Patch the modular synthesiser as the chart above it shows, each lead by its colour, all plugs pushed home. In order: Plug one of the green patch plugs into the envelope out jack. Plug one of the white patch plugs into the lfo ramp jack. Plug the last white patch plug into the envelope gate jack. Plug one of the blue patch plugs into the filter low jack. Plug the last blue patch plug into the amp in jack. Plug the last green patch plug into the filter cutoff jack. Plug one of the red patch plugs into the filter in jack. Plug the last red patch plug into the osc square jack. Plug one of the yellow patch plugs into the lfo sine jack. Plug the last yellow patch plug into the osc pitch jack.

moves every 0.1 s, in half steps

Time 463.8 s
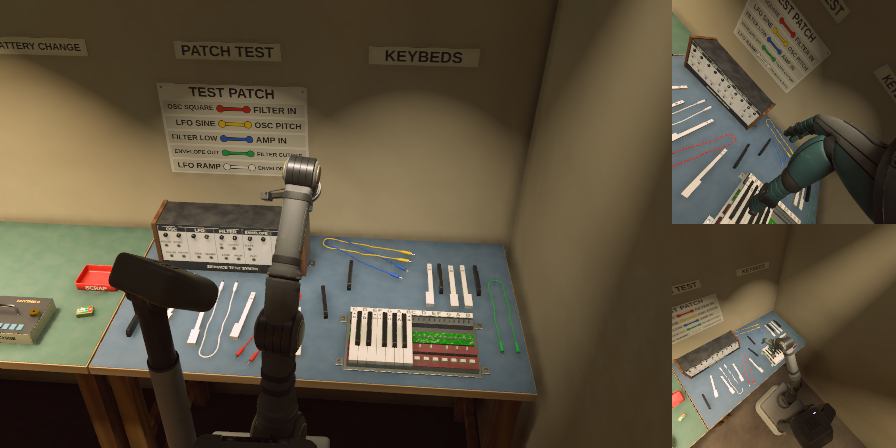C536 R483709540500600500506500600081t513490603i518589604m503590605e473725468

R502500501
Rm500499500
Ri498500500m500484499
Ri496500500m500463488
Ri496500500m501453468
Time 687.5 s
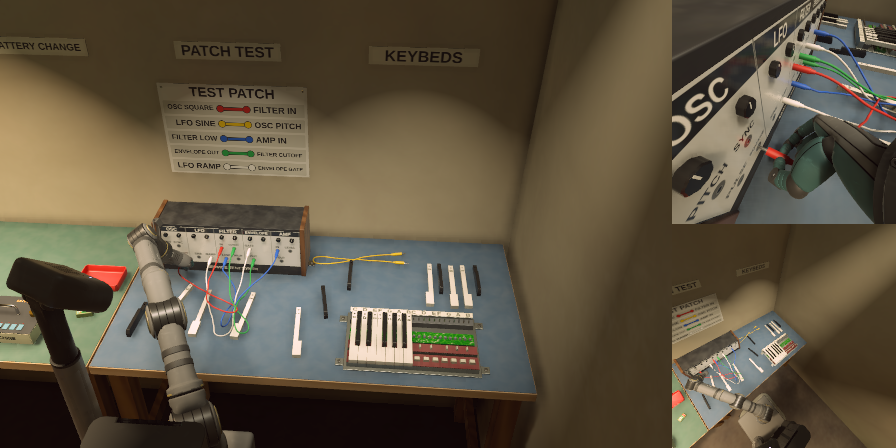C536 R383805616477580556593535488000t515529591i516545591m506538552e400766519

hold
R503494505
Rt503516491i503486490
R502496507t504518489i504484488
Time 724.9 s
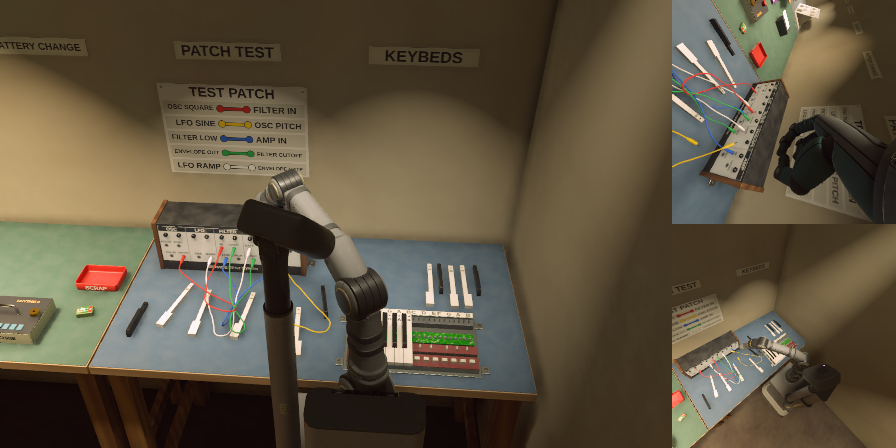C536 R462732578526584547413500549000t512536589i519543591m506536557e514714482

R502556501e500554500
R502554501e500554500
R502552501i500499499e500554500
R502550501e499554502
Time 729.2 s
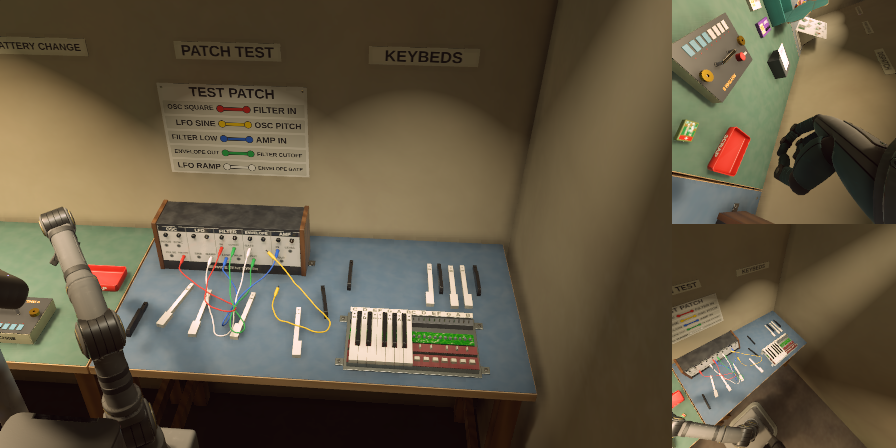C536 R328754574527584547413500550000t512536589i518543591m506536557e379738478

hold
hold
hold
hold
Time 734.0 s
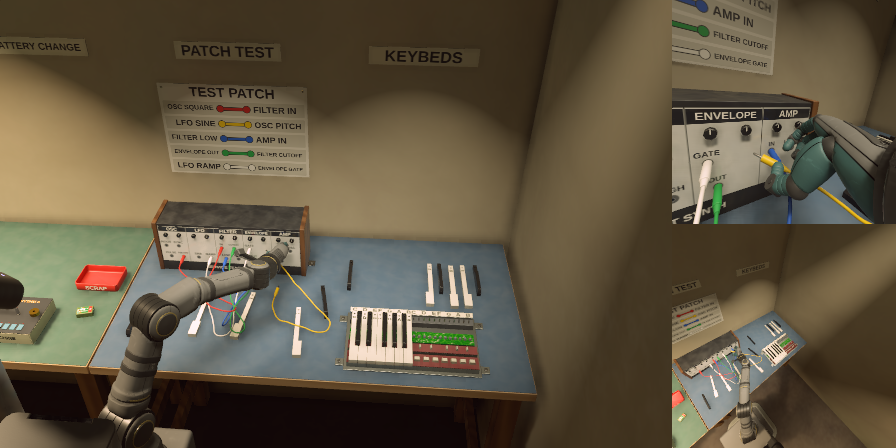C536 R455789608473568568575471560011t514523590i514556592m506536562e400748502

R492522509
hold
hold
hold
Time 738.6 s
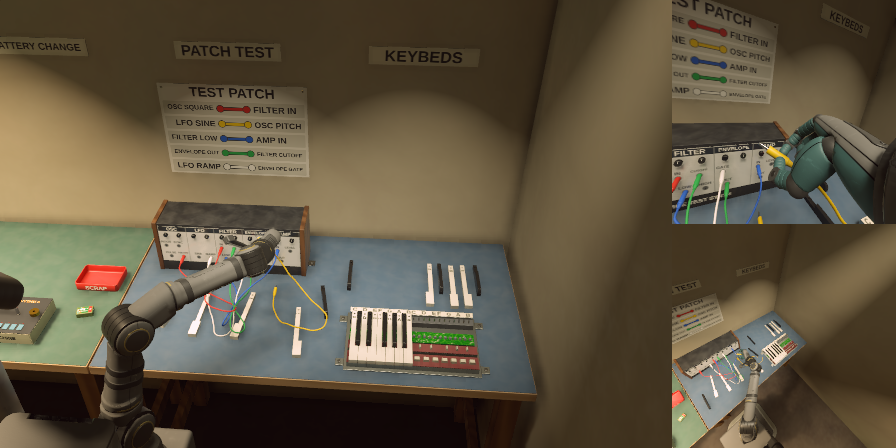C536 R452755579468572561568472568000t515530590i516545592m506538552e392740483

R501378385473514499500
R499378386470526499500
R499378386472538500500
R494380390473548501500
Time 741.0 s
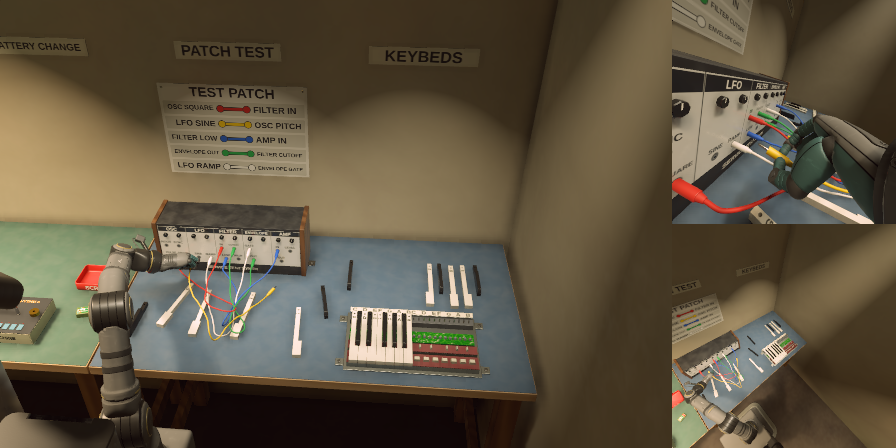C536 R396796602533579551594467489000t515529590i516545592m505538551e376747504

R494566565m501500501
R500542554t502517490i504484488
R504520534t503520487i505482485
Rt503521486i505481484
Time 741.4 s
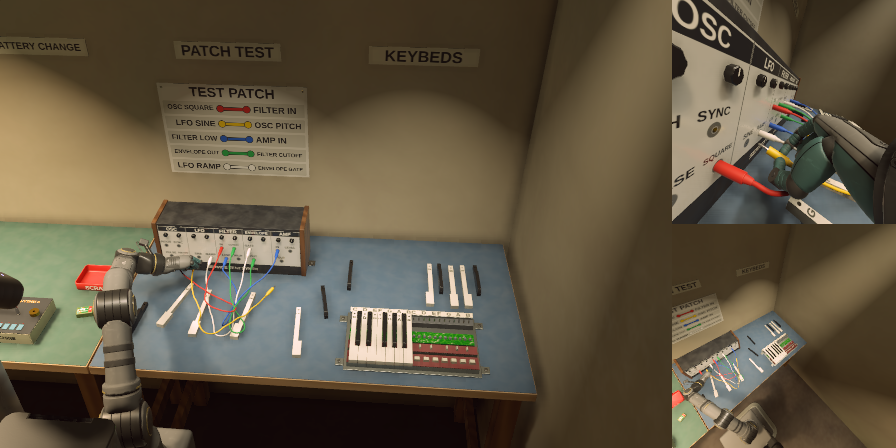C536 R396803611534578552593466489000t515529590i516545592m506538552e374754514

hold
hold
hold
Rt502518489i504484487
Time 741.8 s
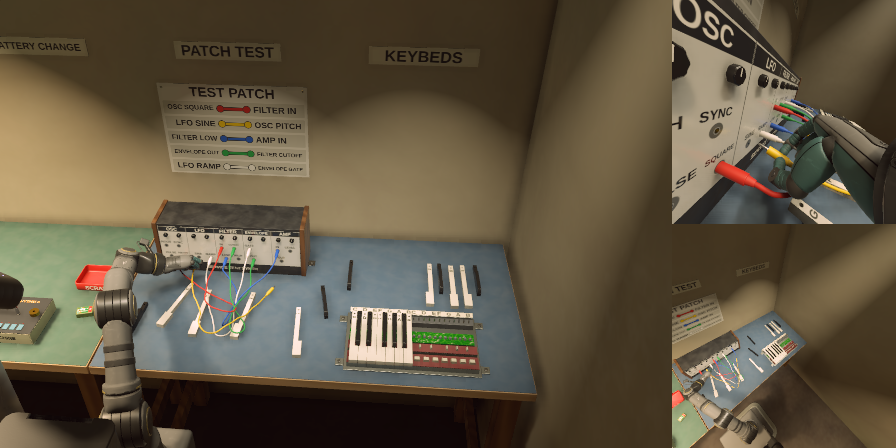C536 R396803611534578553593466489000t515529590i516545592m506538552e374754514

Rt501514492i503487490
hold
Rt502514492
hold
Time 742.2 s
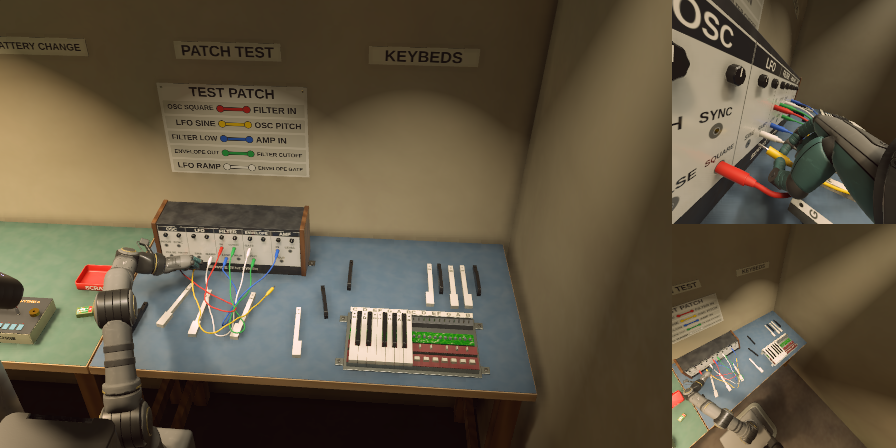C536 R396803611534578553593466489000t515529590i516545592m506538552e374754514

hold
R505506507
R508512512
R512516517
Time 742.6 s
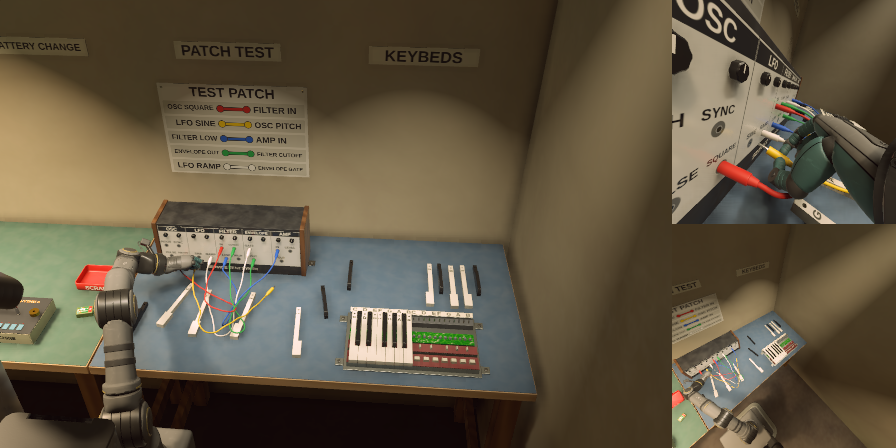C536 R396804612534578553593466489000t515529590i516545592m506538552e374755515

R511512519
R506506515
R503500513
R501498508t502515492i503486491
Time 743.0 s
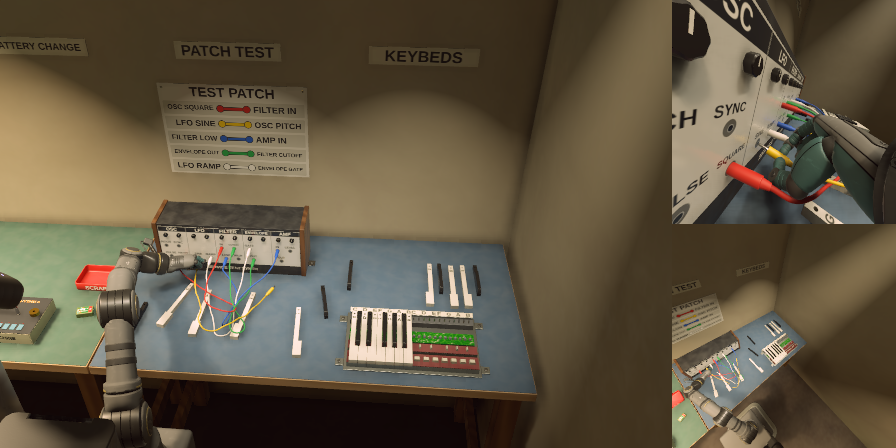C536 R397806615534578553593466489000t515529590i516545592m506538552e374757517

R502498507
R502498504
hold
Rt502517491i504484489
Rt502520488i504482486
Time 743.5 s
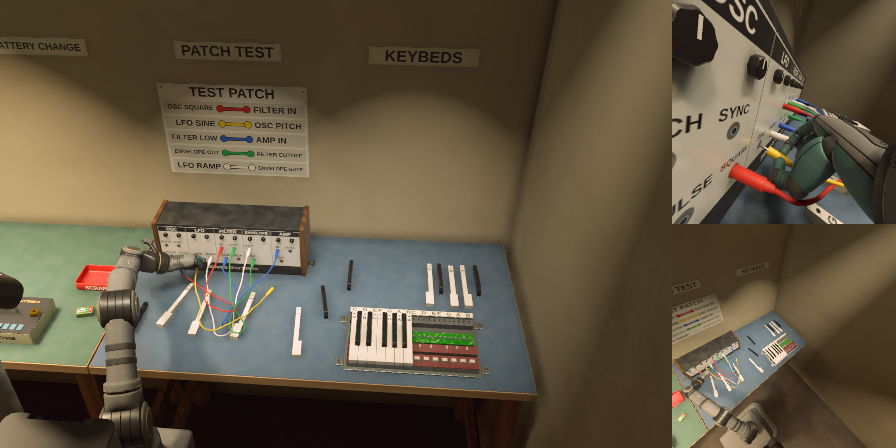C536 R397805615534578553593466489000t515529590i516545592m506538552e374758518

Rt503522485i505480483
Rt504525482i506478480
hold
Rt503523484i505479482
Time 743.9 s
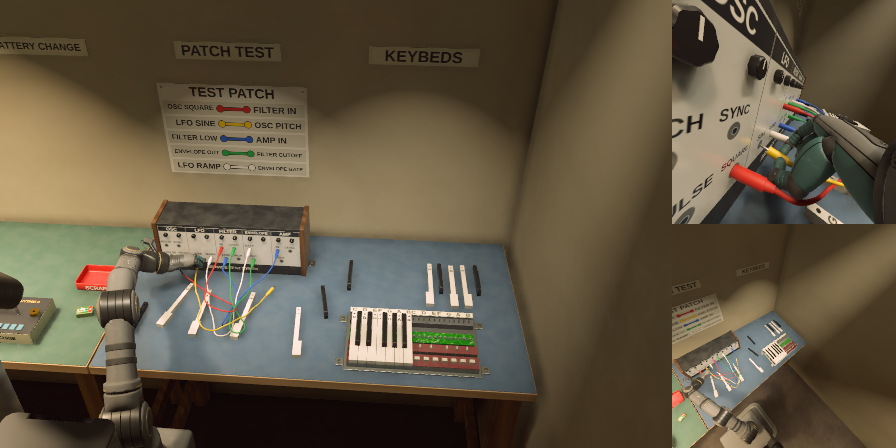C536 R397805615534578553593466489000t515529591i516545592m506538552e374758518

Rt503520488i505481486m500500499
Rt502516491i503485489
Rm499500500
hold
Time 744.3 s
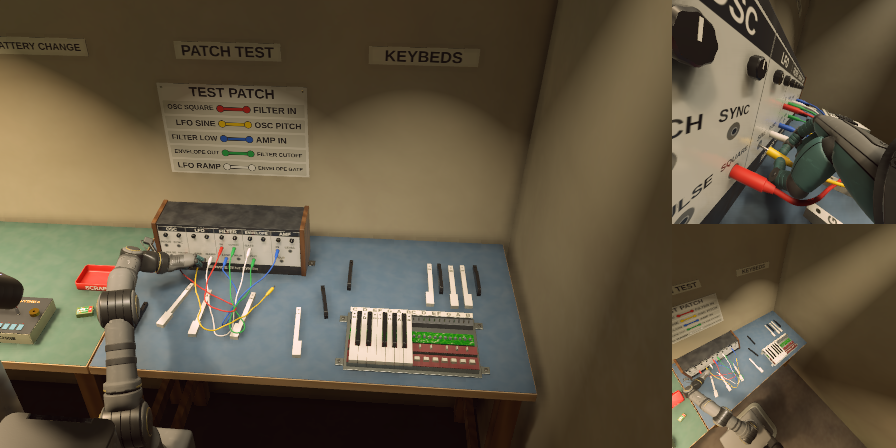C536 R397805615534578553593466489000t515529591i516545592m506538551e374757518

R502498501
R499494502
R497490503t502517490i503483488
R497488503t503520487i504481485
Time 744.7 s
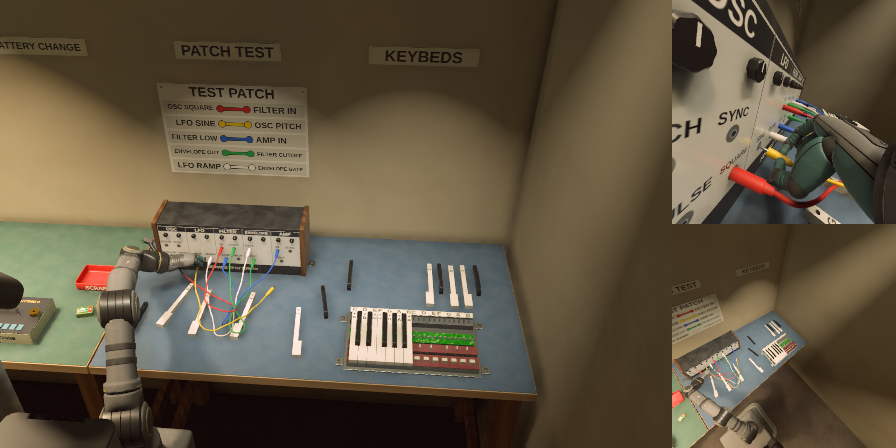C536 R397805615534578553593466489000t514529591i516545593m505538552e374757518

R498490506t504523484i505479482
R498494506t505525482i506477479
R499496507t506527479i507475476
R500498510t507529476i508474473
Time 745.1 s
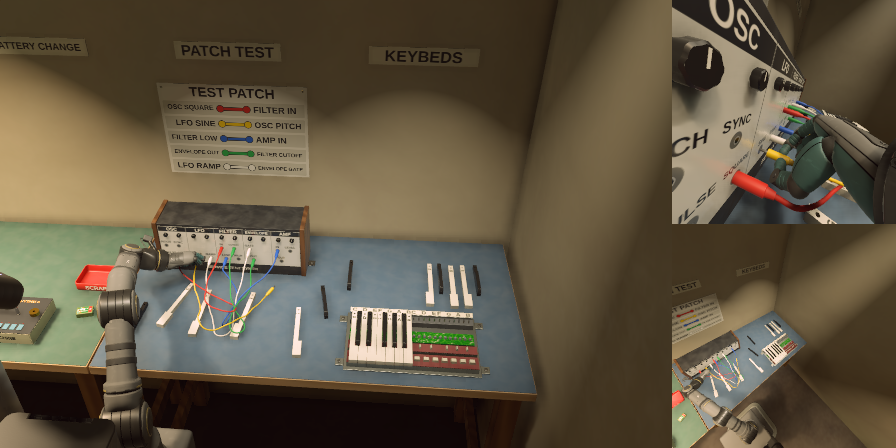C536 R397804616534578552593466489000t513529591i516545593m505538552e373758518

R500498513
R499500514
R497498516
R499500520
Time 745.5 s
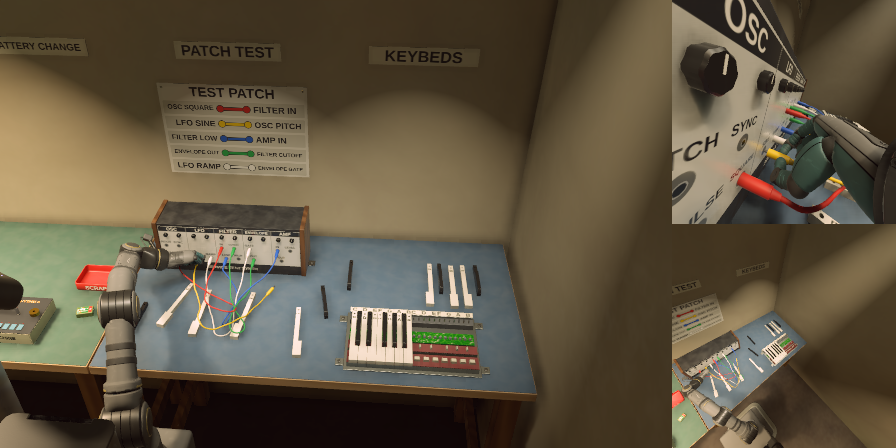C536 R397804617534578552593466489000t514530591i515546593m505538552e373759519

R499500520
R499500520
R500500516
hold
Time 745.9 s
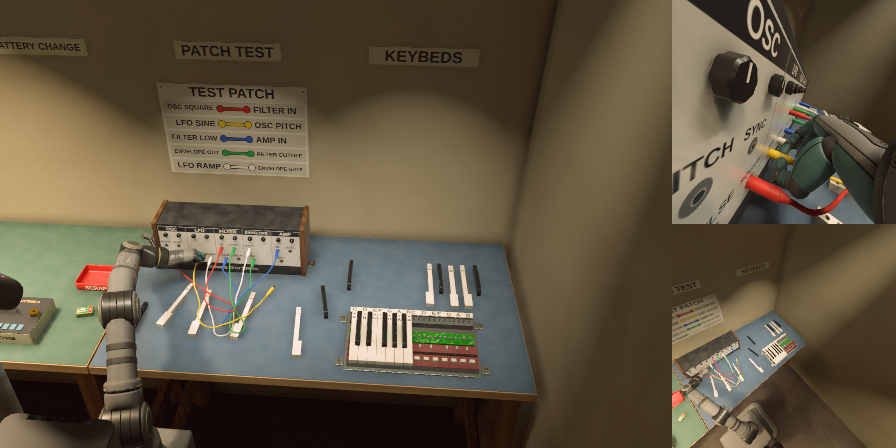C536 R396803619534578552593466489000t513531591i515546593m505538552e373761520

R500502513
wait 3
R499502504t504516490i504483488
R500502497t501500500i500499500
Rt500499500i500501500
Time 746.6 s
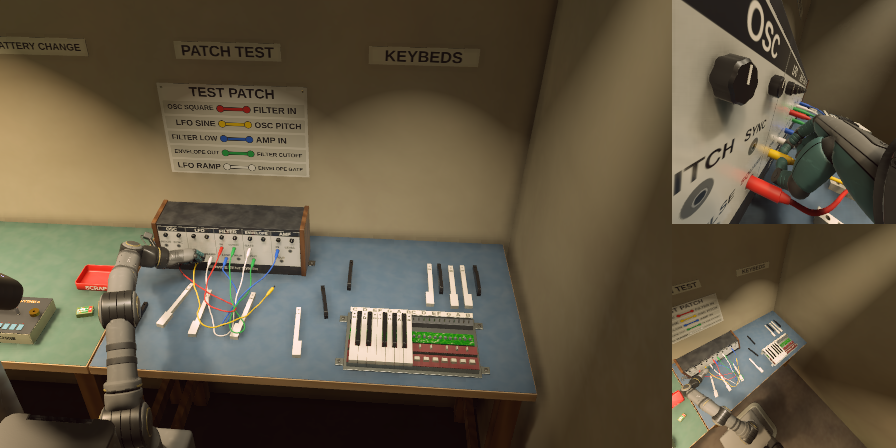C536 R396803619534578553593466489000t513531591i515547593m505538552e373760520

R499500494t500498500i500502500
R496486486t500498500i500502500
R495464471t500497500i500502500
R515438450504504511500t500495500i499506499m500499504
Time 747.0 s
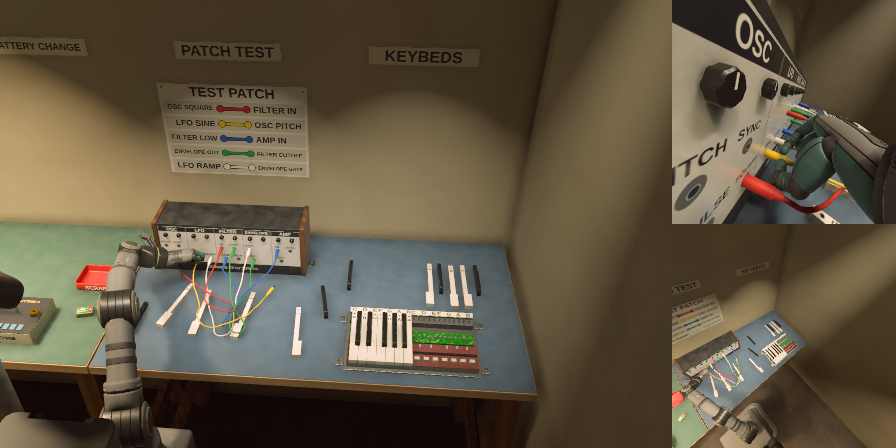C536 R396802617534578553594466489003t513528591i515550594m505538552e373758518

R544420433508512525500t501497500i499504498m500499505
R583418426516520544500m500498507
R610426427522526556500i500500499m500499506
R631442431526528560500t501500500m500500505
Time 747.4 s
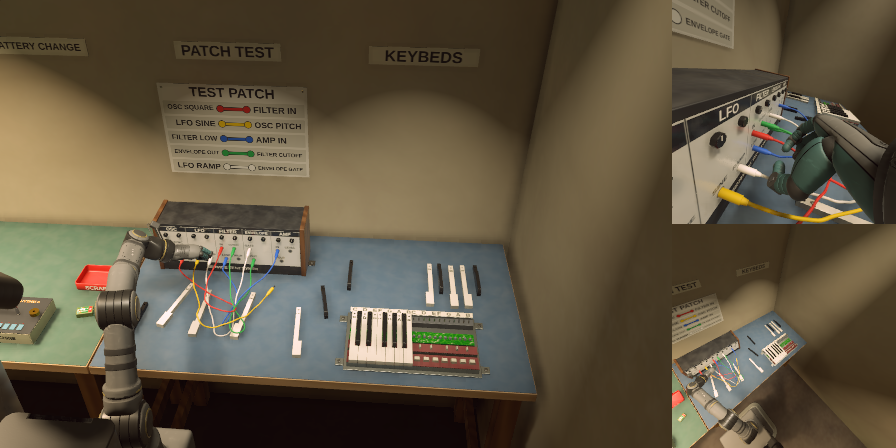C536 R405789606523579556597486479007t514525591i515554592m505536559e379748506

R639458433527526555500m500500502
R642482432526520544500m500500502
R642504432522514530500
R638530432514506514500
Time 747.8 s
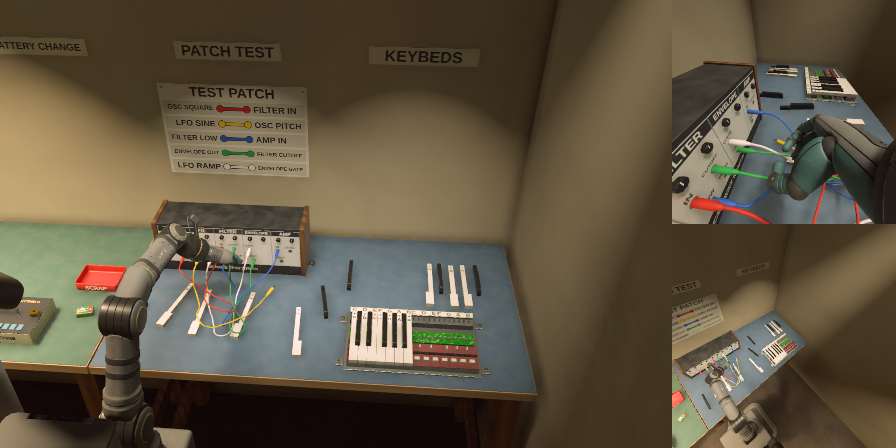C536 R428785595509575565593517468007t514525591i515554592m505536562e386742494

R631548431507498501500
R616568430498492490500
R598578433492486488500
R569586456486482489500
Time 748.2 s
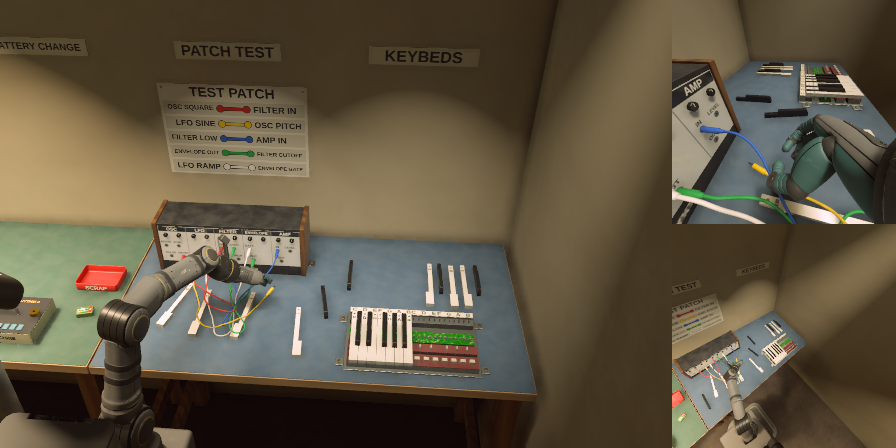C536 R446793586509573567594517470007t514525591i515554592m505536562e388740489

R542586483485482493500
R519572508488486496500
R506554518
R501530514
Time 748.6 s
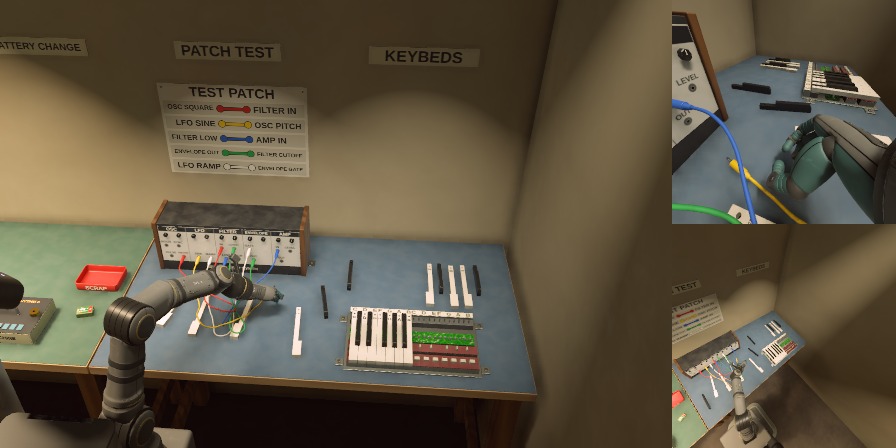C536 R453807583506578562597511478007t514525591i515554592m505536562e391742492

hold
R500504503
hold
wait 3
R498502512
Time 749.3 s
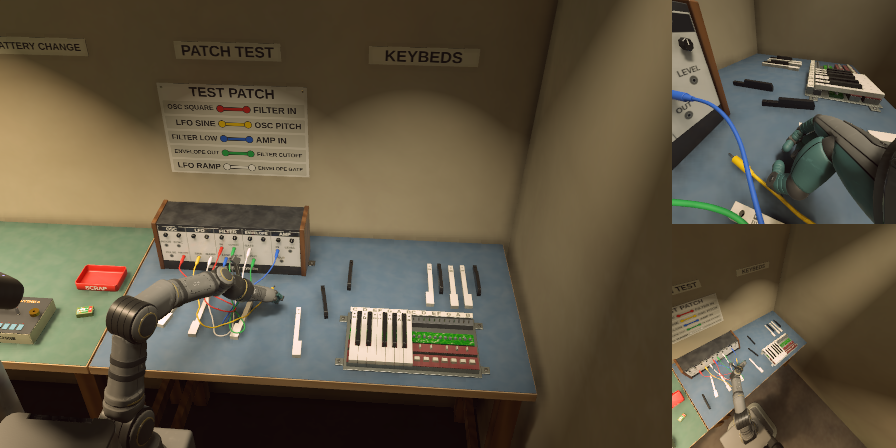C536 R453809584506578562597510478007t514525591i515554592m505536562e391742494

R495506522
R494510533
R493512538
R493510541
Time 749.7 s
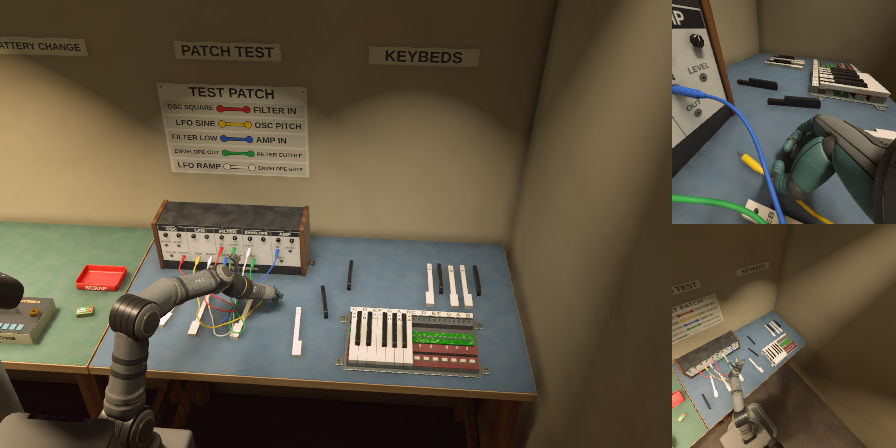C536 R452810587506578562597510478007t514525591i515554592m505536562e392744497

R493512538
R495516535
R496520530
R498524524
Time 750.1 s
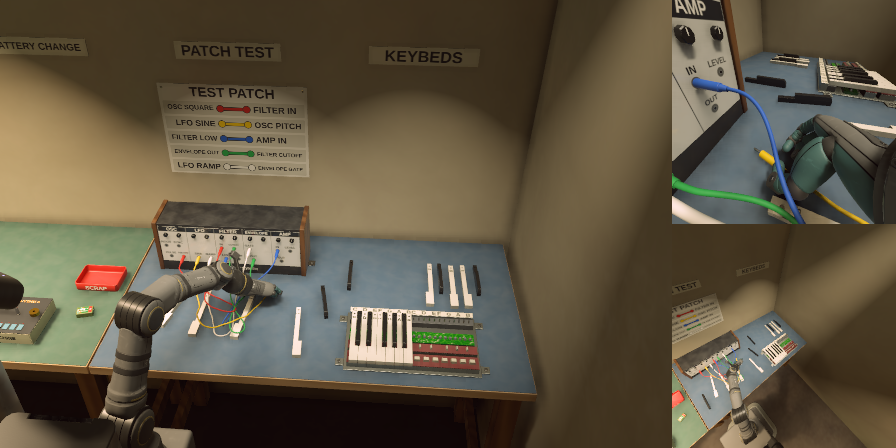C536 R451812594506578562597510478007t514525591i515554592m505536562e392746502

R499524517
R501518508
hold
R500504500
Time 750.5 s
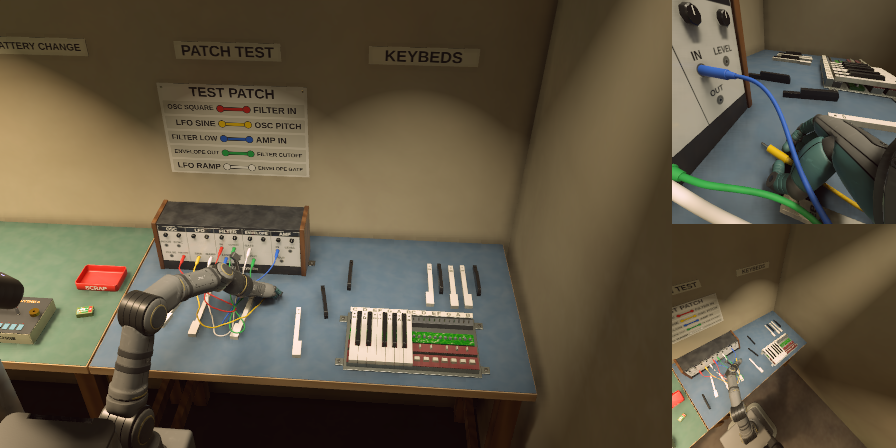C536 R451815596506578562597510478007t514525591i515554592m505536562e393748505

hold
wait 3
Rt500504500i500495500
hold
hold
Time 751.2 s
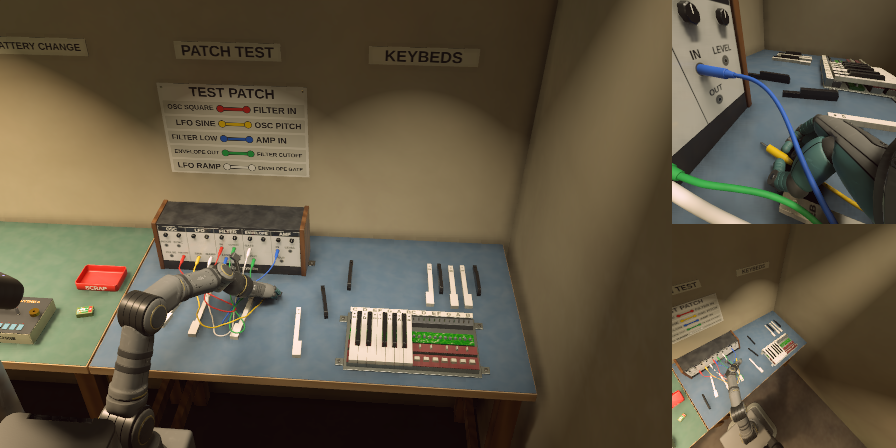C536 R451816596506578562597510478002t514528591i515550592m505536562e393748505

Rt500502500i500495500
Rt500502500i500495500
Rt500498500i500499500
Rt501511494i502489493m500500499
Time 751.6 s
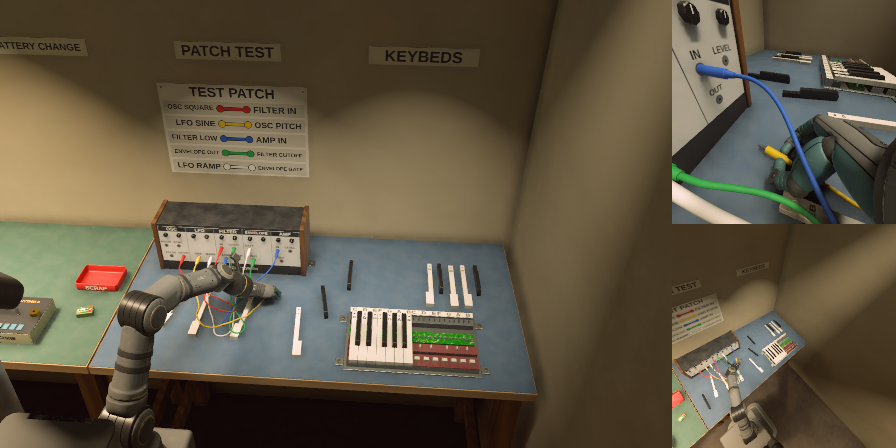C536 R451816596506578562597510478001t514528591i515548592m505536562e393748504

Rt504522485i505480484m500500498
R502500501t504525482i504478481m500500497
Rt504521486i502480485
Rt503518489i503483488m500500497
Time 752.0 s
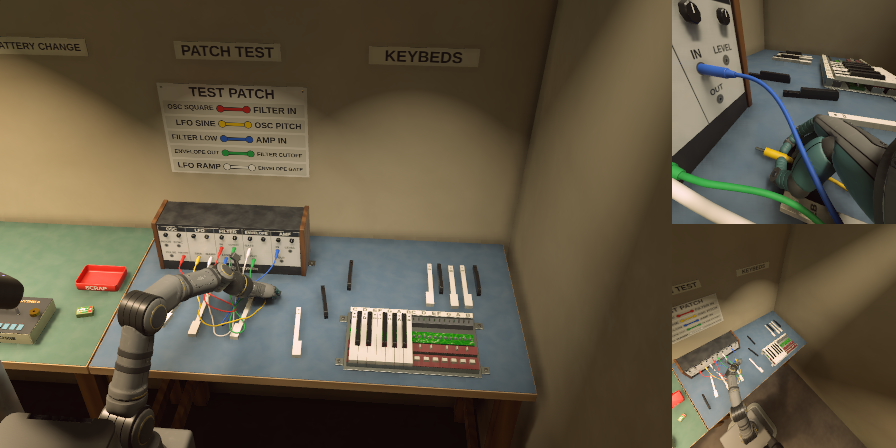C536 R451816596506578562597510478000t514531590i516547592m505536559e393748505

Rt503514492i503485490
Rm500500497
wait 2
Rm500500498
R500500500
R500498500
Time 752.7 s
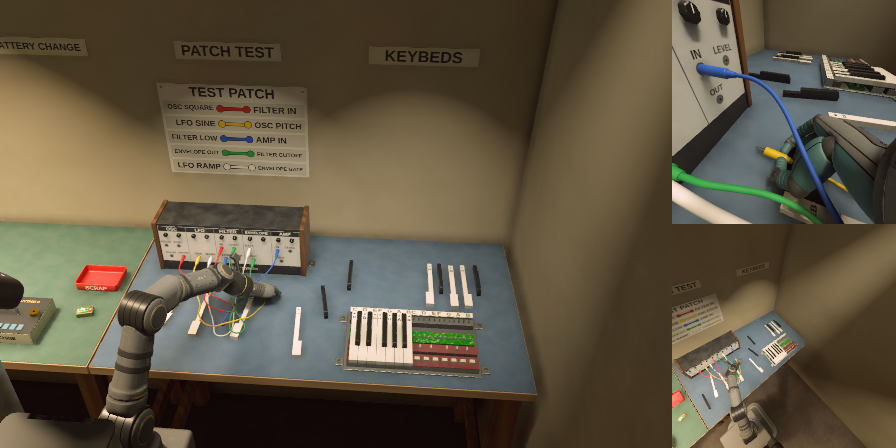C536 R451816596506578562597510478000t514530590i515547592m505536555e393748505

R500496500m500501498
hold
hold
hold
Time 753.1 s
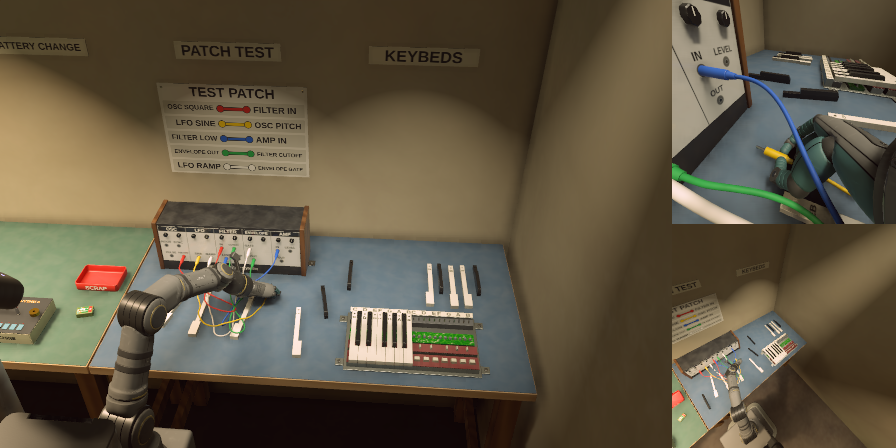C536 R451815596506578562597510478000t514530590i515547592m505537553e393748504

hold
R502490481
R501476460498500499500
R500448430491508492500
R490422417483514486500
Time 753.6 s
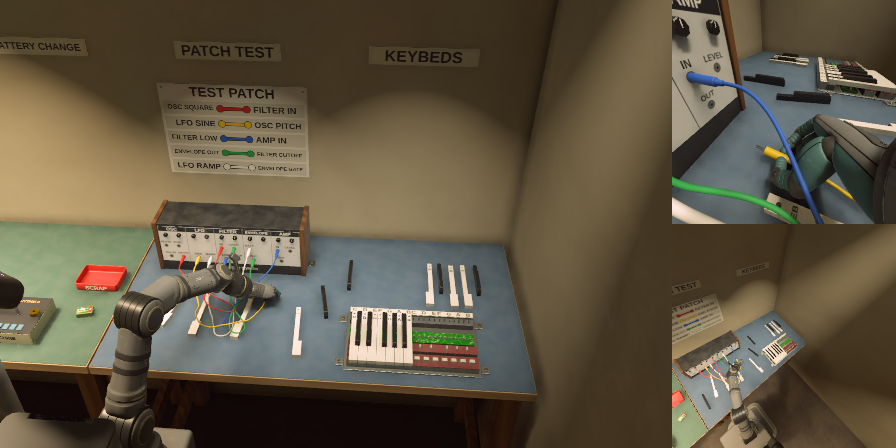C536 R451812591507579561597509477000t514530590i515547592m505537553e391745500

R470392426479520475500t503516491i504484489m500501500
R448370450477520468500t503519488i504481486
R423362481479518465500t504521486i505479484
R400368506482514468500t505524483i506477481
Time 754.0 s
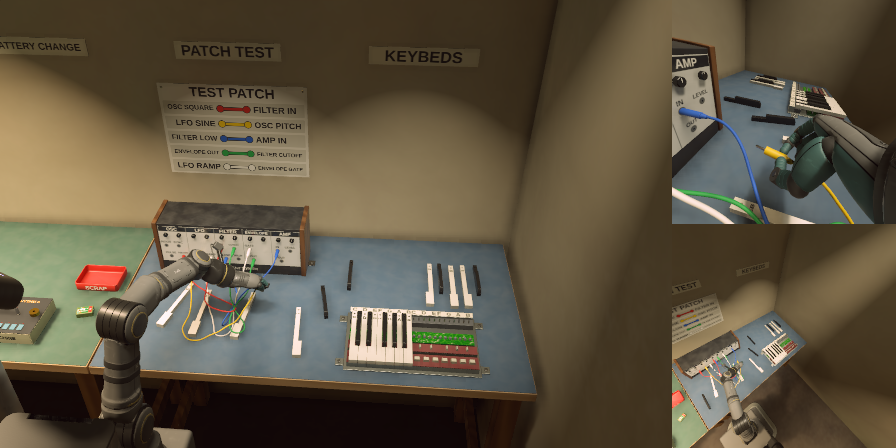C536 R447796581522583552595494468000t514531590i515547592m505538553e386741491

R374392522487510474500t505526480i506476477
R357418531491504485500t506528477i507474474
R344444533497498497500
R342462536503490513500
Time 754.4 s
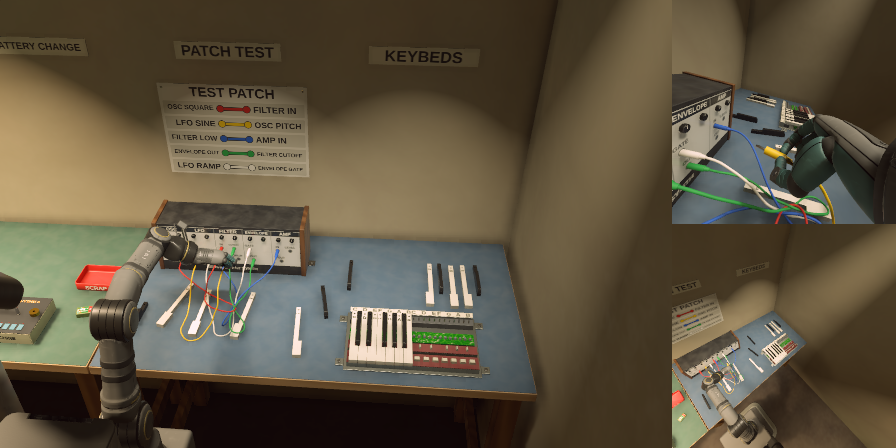C536 R424778584536582545591479465000t514531591i515547593m505538553e381741492

R342484539509482528500
R345504545513476538500
R352528550513474547500t505524480i507475477m500500499
R358546555511472553500t505523482i506477479
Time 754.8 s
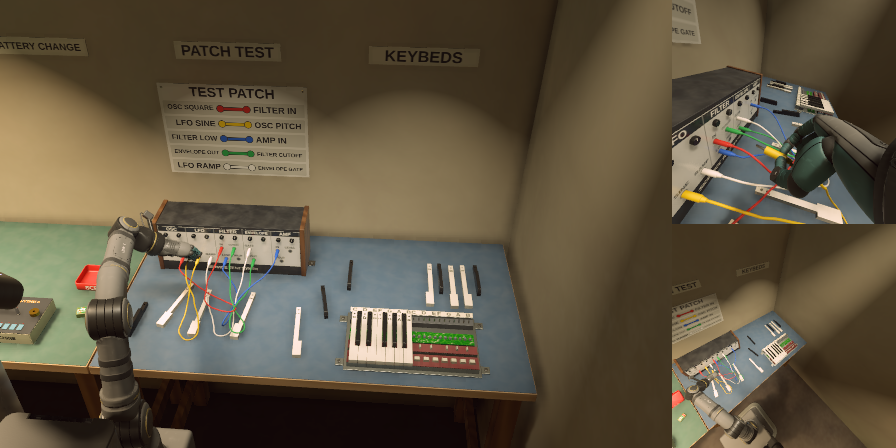C536 R397777591516584552597498475000t514531591i515547593m505538553e378742494

R366558561512474556500t505525479i507475476e499512530
R378564568511478553500t506527476i508474473
R406562575509484543500
R437558581506490531500m500500501
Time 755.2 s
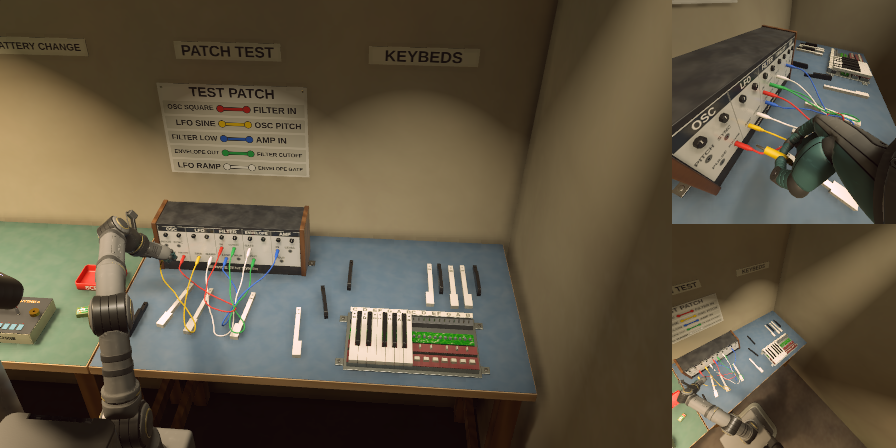C536 R375787602484581557596527488000t514531591i515547593m505538552e378745500

R471546571
R492534558
R501518534
Rt505524480i507475477m500500499
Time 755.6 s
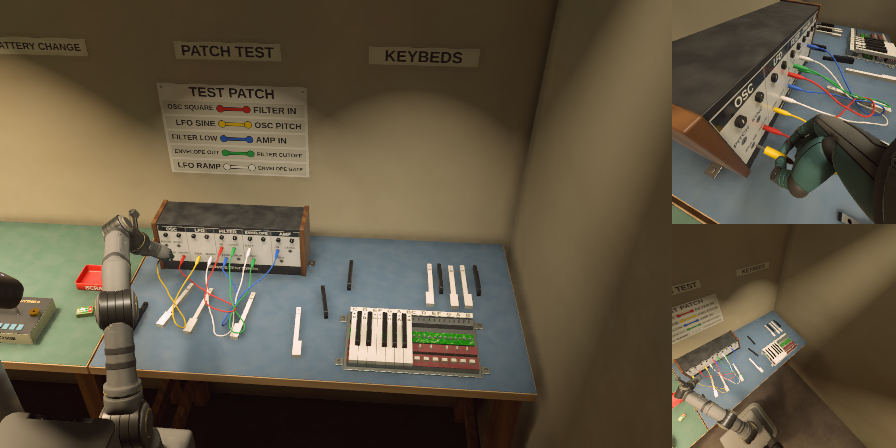C536 R371793611478579557594534490000t514531591i515547593m505538553e377750510

R503502505502500501500t504521484i506478481m500500498
Rt503517488i504481485
Rt503514491i504484488
hold
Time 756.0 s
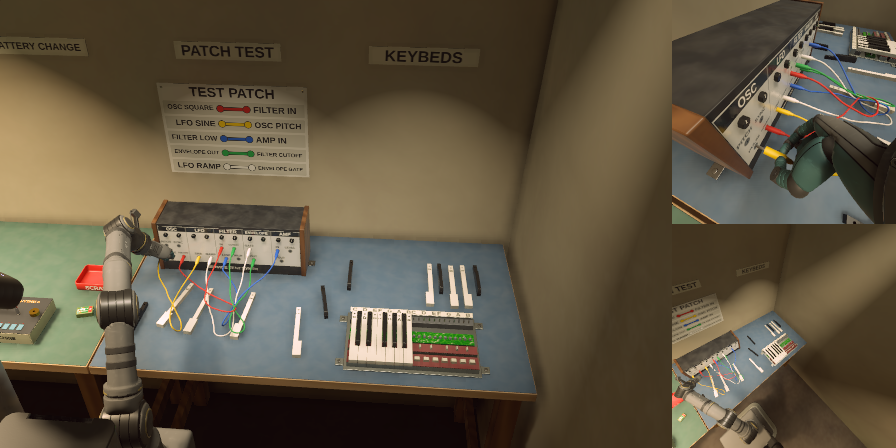C536 R371794613477578558593534491000t514531591i515547593m505538551e377751510

hold
R502500510i504485489m500500501
R505502519
R504502524
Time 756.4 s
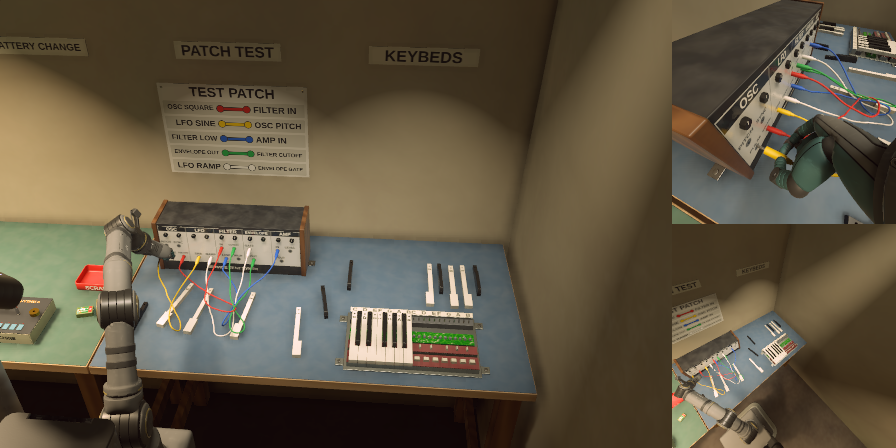C536 R371794614477578558593534491000t514531591i515547593m505538552e377751511

R503500518
R501498511
R502498507
hold
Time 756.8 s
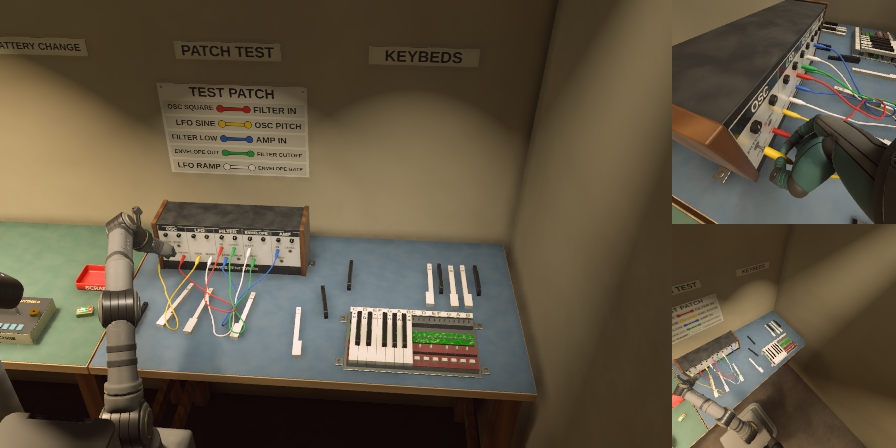C536 R371794616477578558593534491000t514531591i515547593m505538552e376753514

hold
hold
hold
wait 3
R503496503
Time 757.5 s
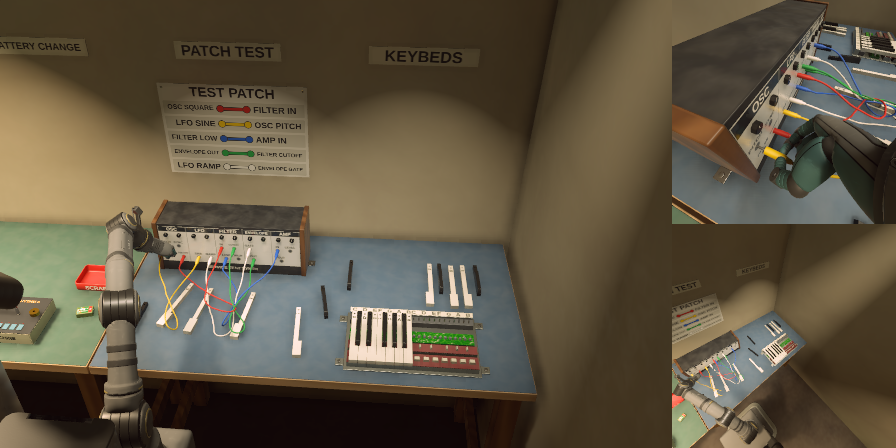C536 R371794616477578558593534491000t514530591i515547593m505538552e376754514

R503496505
R502496510
R501496514t503517489i504482486m500500501
R502498517t504520487i505480484
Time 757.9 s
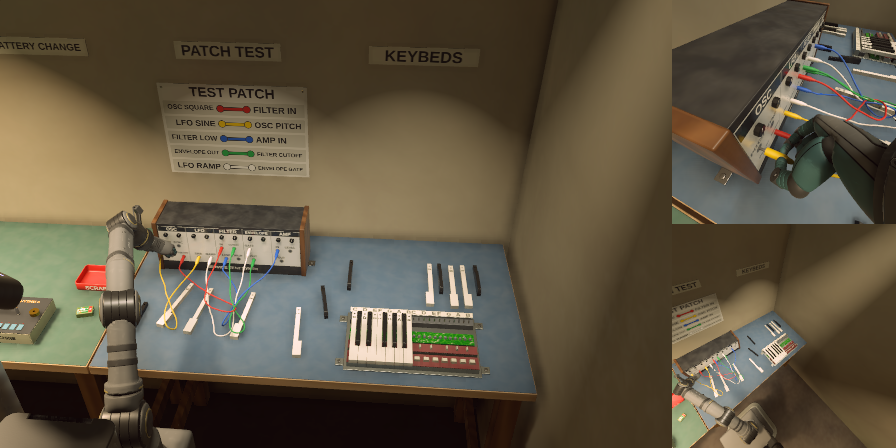C536 R372793617477579558593534490000t513531590i515547593m505538552e376754515

R501498518t505522484i506478481
R499500517t505524482i506476478
R498498519t507526479i507475475
R499498520t507527478i507474474
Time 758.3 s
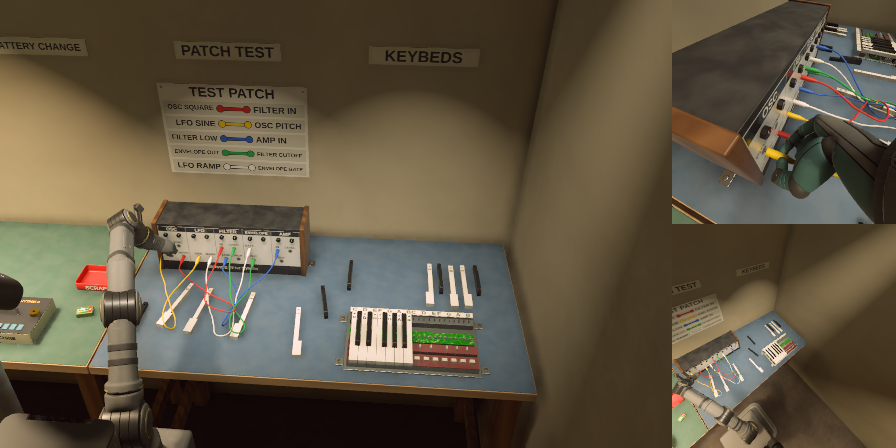C536 R372793619477579557593534490000t512531590i515547593m505538553e376757517

R498498522
R499498520
hold
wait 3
R499498504t504515491i504483489
